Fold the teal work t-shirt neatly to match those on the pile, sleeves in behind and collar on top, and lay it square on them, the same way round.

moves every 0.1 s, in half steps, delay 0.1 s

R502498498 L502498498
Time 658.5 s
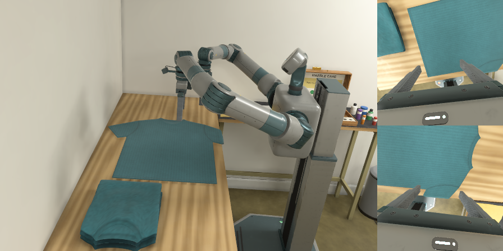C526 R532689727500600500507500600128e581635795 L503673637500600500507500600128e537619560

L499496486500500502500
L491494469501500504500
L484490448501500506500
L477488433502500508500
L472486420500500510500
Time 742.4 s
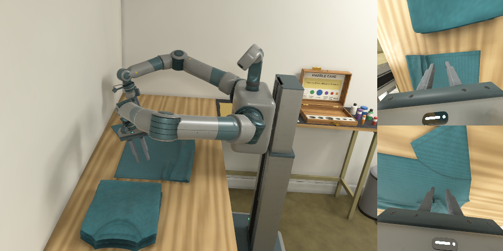C526 R444722730532595500501500600036e498643768 L461721608528596499404528501036e489641539

R428480500501500541500 L431504503501500524500
R432486499501500539500 L435510504501500522500
R438490499500500535500 L441512503500500520500
R443494501501500533500 L446514504500500520500
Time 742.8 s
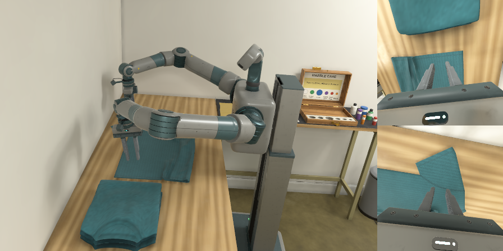C526 R433718730511599500501500600036e500639770 L450721608515599500401515501036e489640540

R449498501500500529500 L451514503500500518500
R453498502500500527500 L457514501500500516500
R459500501499500525500 L464514502501500512500
R467500499500500520500 L469512501500500510500
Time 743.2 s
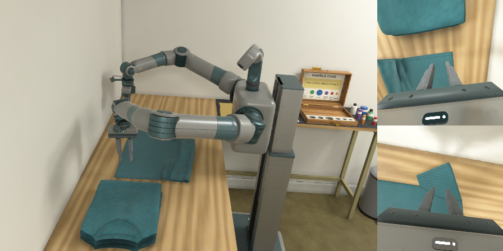C526 R424718730495600500501500600036e501639772 L441724609505600500400505501036e488641541

R477500499 L480508502500500508500
R487498499500500508500
hold
L500498500
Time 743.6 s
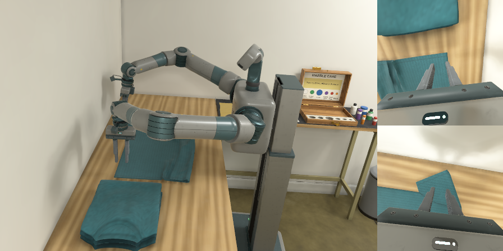C526 R419718730486599501501499600036e502639773 L437725609500600500400500501036e487642542

hold
hold
hold
R494506501 L502506498502500500497
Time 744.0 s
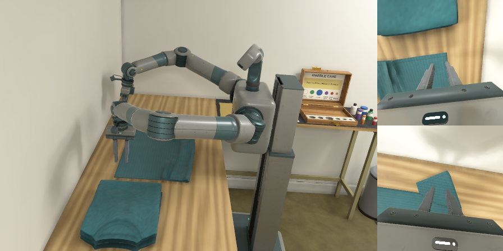C526 R419718730485599500501500600036e502639773 L437725609500600499400500501036e487642542

R484516504500500498500 L502512498
R473528506 L501522496
R466536505 L499528494
R462542506e472530467 L499534494
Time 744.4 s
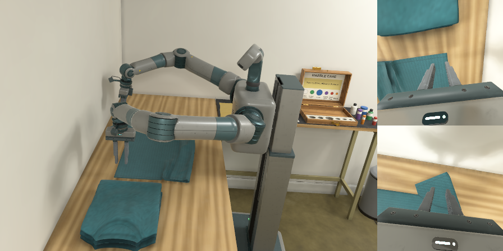C526 R416721731486599500501500600036e501641771 L437728609500600500400500501033e487643542

R465548508 L499536494
R469552507 L501538494e495518503
R475558506 L500540492
R480560504 L498538492
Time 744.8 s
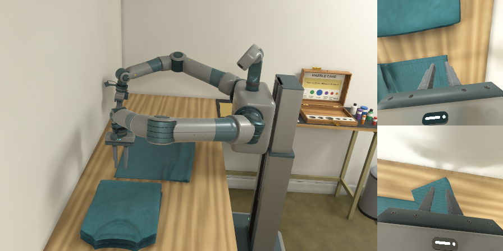C526 R410729732487599500501500600036e497646767 L436734608500600500400500501033e486646541

R486558503 L501536494
R490552502 L499530494
R495544503 L501526496
R498528502
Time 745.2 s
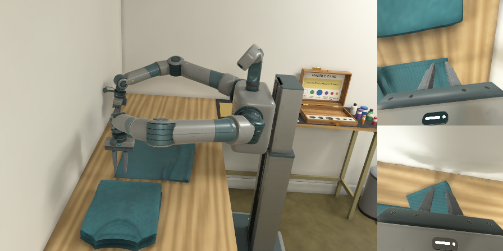C526 R408738732487599500501500600036e494652765 L436739607500600500400500501033e486649541

hold
R502504500
hold
hold
R502502500 L502502500
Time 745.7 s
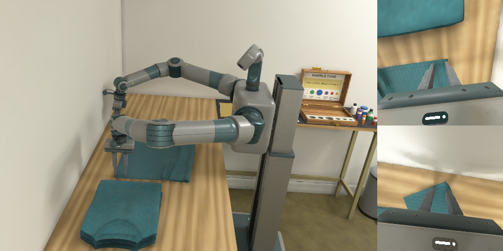C526 R407741733486599500501500600036e494654765 L436741607500600500400500501033e486650541

R502508500 L502506500
R502514500 L502508500
R502516500 L502508500
R500514500
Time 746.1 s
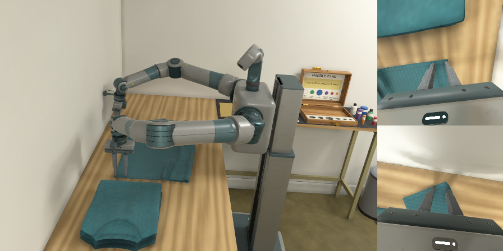C526 R407742733486599500501500600036e494655765 L436742607500600500400500501033e486651541

R500512500
hold
R502508500 L500502502
R502506500
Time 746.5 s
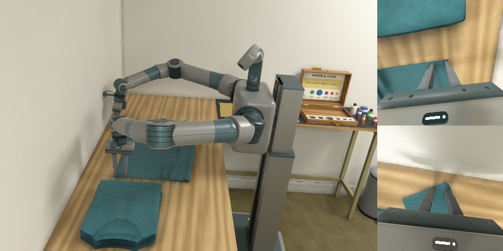C526 R407743733486599500501500600036e493656764 L436743606500600500400500501033e486651541

L500504502
hold
hold
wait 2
L502500500
